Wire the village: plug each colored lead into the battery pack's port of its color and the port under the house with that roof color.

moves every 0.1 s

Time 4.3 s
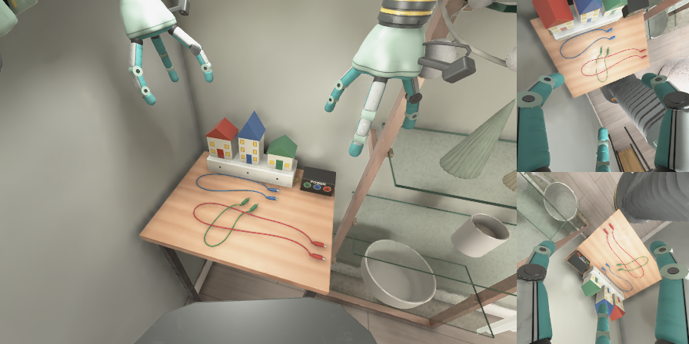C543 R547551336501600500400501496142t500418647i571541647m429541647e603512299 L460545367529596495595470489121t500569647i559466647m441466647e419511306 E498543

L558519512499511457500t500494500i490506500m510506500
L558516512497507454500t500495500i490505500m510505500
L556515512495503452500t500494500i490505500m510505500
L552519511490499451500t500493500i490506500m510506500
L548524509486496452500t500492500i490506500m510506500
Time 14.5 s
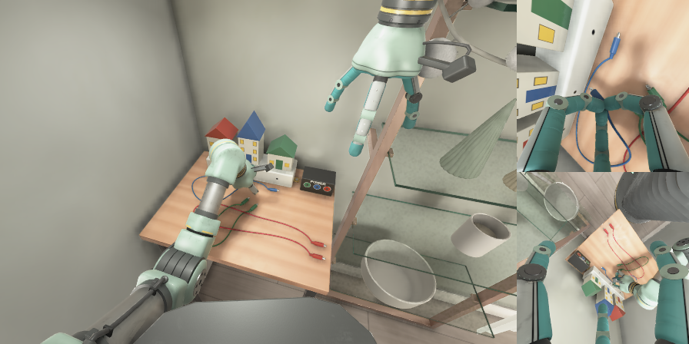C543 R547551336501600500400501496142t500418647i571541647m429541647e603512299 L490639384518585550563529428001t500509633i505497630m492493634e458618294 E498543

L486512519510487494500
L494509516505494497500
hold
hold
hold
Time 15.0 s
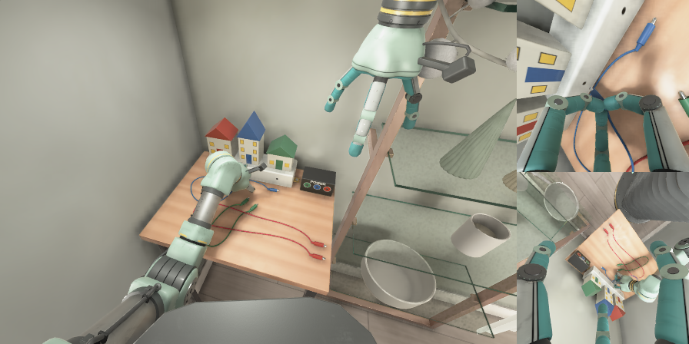C543 R547551336501600500400501496142t500418647i571541647m429541647e603512299 L486642390516579559573531439001t500509633i505497630m492493634e454620293 E498543

hold
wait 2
L500499500
hold
hold
L500498499
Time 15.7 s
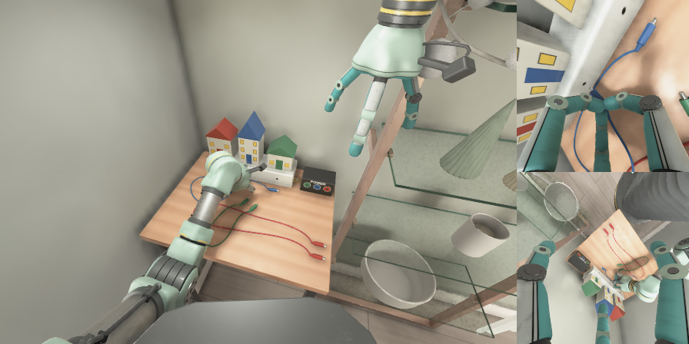C543 R547551336501600500400501496142t500418647i571541647m429541647e603512299 L487642390516579559573531439001t500509633i505497630m492493634e454620293 E498543

L500498499
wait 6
L501499502506499498500
L501500505511499496500i494503496m510508492
L500502506m510508491
L499502505506500498500
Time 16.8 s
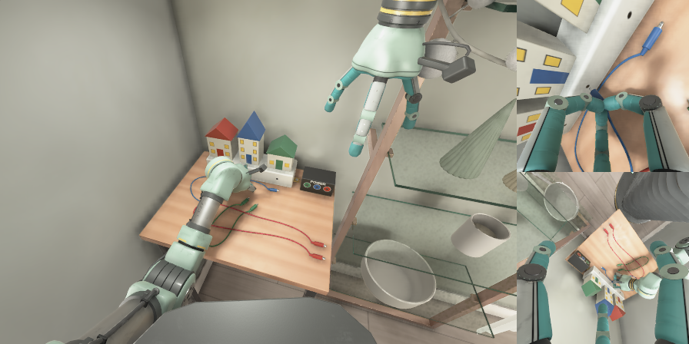C543 R547551336501600500400501496142t500418647i571541647m429541647e603512299 L487643392518573566574534442001t500509633i505497630m492493634e452622291 E498543

L499501505t500492494
L498501504
L498501503
L499500502
L500498501
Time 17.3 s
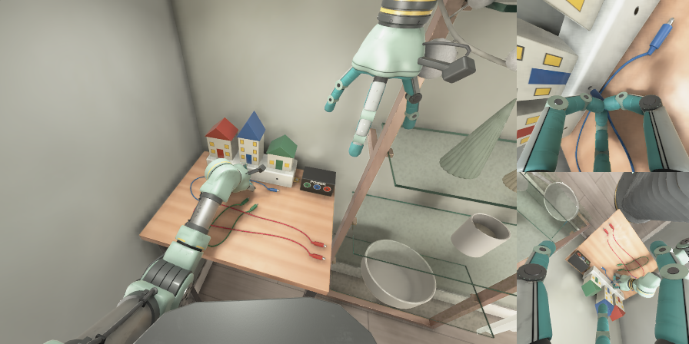C543 R547551336501600500400501496142t500418647i571541647m429541647e603512299 L487644394518572567574535443001t500509633i505497630m492493634e451622291 E498543

L502497501
L502497500503500499500
L501498500505501498500
L500498499509501498500t500491494i493504495m512509490
L500497499510502497500t500492494i494504495m510508491
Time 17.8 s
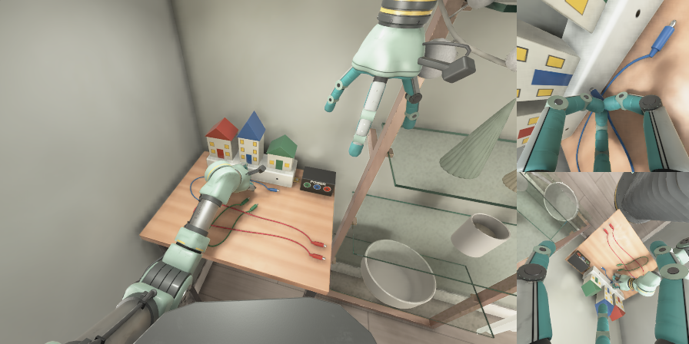C543 R547551336501600500400501496142t500418647i571541647m429541647e603512299 L487644395520568571574536444001t500509633i505497630m492493634e451623290 E498543

L501497500511501497500t500491494i493504495m511509490
L501498502511501497500t500490493i492505494m512509489
L502497504508501498500t500489492i491505493m514510488
L502496506i491506492m515510487
L503495508
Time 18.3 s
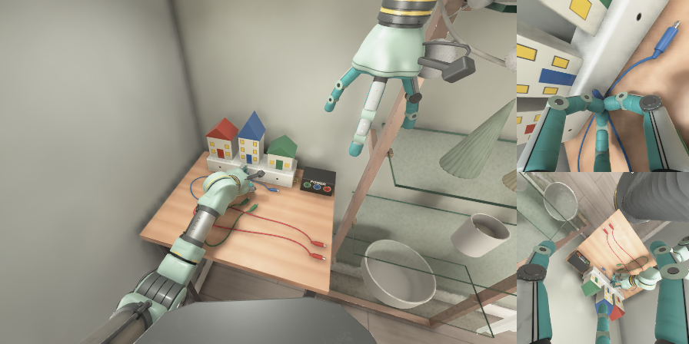C543 R547551336500600500400500496142t500418647i571541647m429541647e603512300 L488643396523558578575541448001t500509633i505497630m492494634e448626287 E498543

L504495510
L504495509
L503496507
L502496503
L501497500
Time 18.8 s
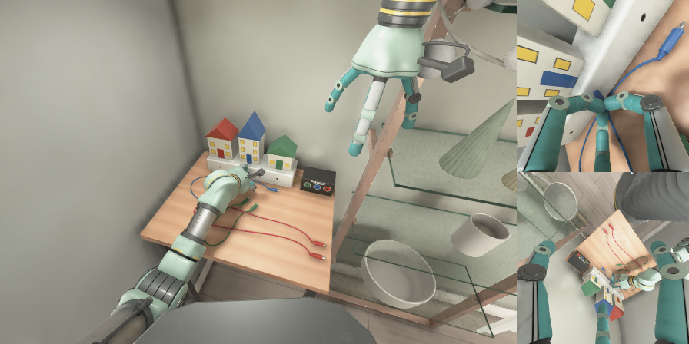C542 R547551336500600500400500496142t500418647i571541647m429541647e603512300 L488643397523558578575541448001t500510633i505498630m491494633e448625288 E498543

L500498498
L499498496
hold
hold
hold
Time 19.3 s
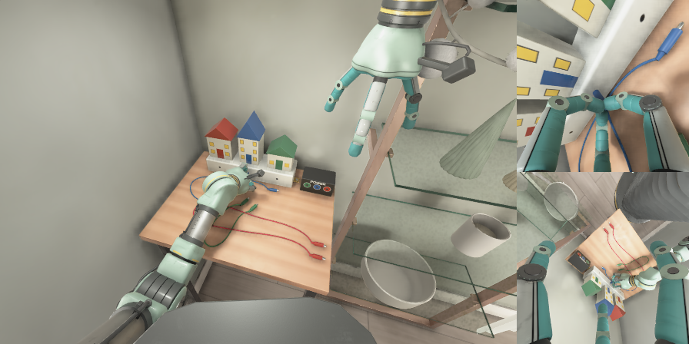C543 R547551336501600500400501496142t500418647i571541647m429541647e603512299 L488643396523558578575541448001t500509633i505497630m492493634e448626286 E498543

Li491505492
Lt500492494i495503495m510508490
L499498497t500500497i502499499m502503495
Lt500505499i508496502m496500498
Lt500506500m495499499
L499499497t500506501i506496503m494499500
Lt500502500
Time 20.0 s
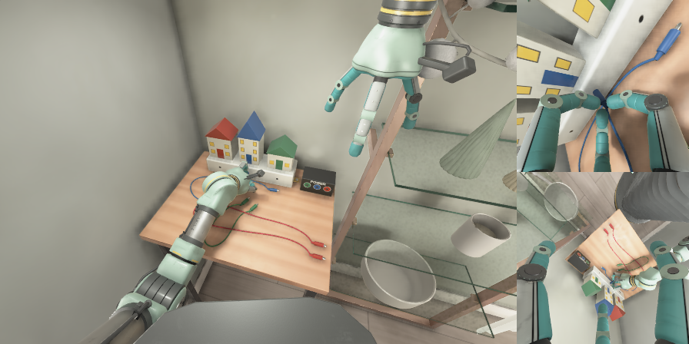C543 R547551336501600500400501496142t500418647i571541647m429541647e603512299 L488643396523557579575541448013t500516633i512493632m488492632e448626286 E498543

Lm496500500
Lt500502500i503498500m494499500
L499497497t500502500
L498493494500501500500e494500500
L500487490501504500500m497500501e490500500
L503483488502510502500
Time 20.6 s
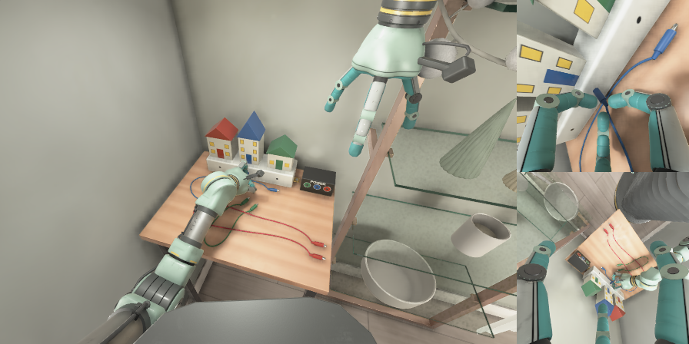C543 R547551336501600500400501496142t500418647i571541647m429541647e603512299 L487642394524557578574541447021t500517633i515491633m482491632e446627286 E498543

L513485488502523506500m502500500
L522491490501534510500m503500500
L532494491493540514500
L538495491484540517500
L537493490479539518500
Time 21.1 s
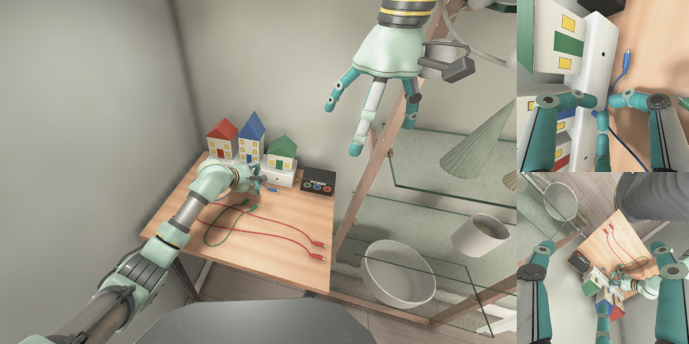C543 R547551336501600500400501496142t500418647i571541647m429541647e603512299 L498638390546567558537546419019t500518633i515491633m484491632e438617296 E498543

L532494489479537515500
L521498490484531509500
L512502492489524504500
L504503494495514501500
L501501497498506500500
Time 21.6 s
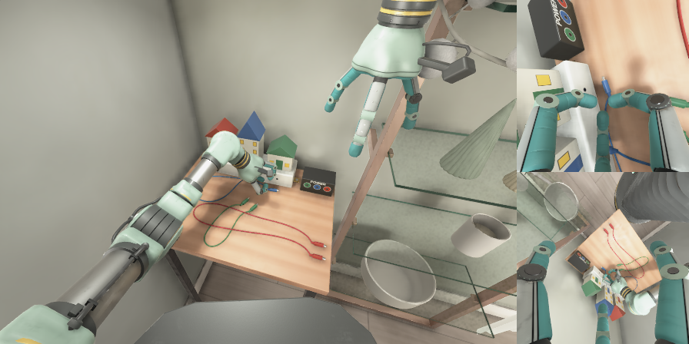C543 R547551336501600500400501496142t500418647i571541647m429541647e603512299 L507639385552583520492528404019t500518633i515491633m485491632e446599310 E498543

hold
hold
hold
L505502500t500502500i502499500m498499500
L511506501
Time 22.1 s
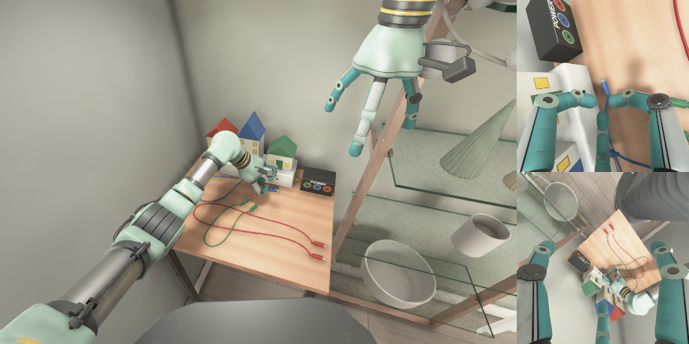C543 R547551336501600500400501496142t500418647i571541647m429541647e603512299 L508640385553583519491528404021t500518633i516491633m484491632e447598310 E498543

L516512503
L517517504
L513519503
L508517502
L502513501
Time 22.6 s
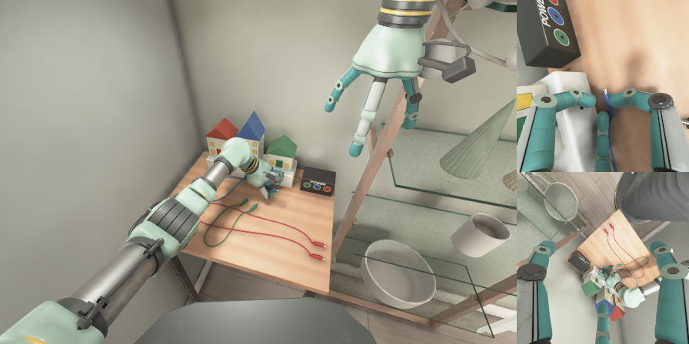C543 R547551336501600500400501496142t500418647i571541647m429541647e603512299 L514648388553583519491528404023t500520633i517490633m483490632e455595311 E498543

L501510499
L499507498
L499504497
L498501495500501500500
L498500492500501501500
